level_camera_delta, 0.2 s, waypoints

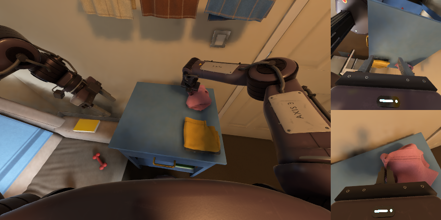R 178 540 589, 22 85 48, 92 0 -40, 4. L -236 365 294, 50 86 1, -2 0 100, 70. Base. Camera 601, 0 80 60, 100 0 0

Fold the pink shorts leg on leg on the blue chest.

R500477500500501500496 L500478500500500501500 B500500500
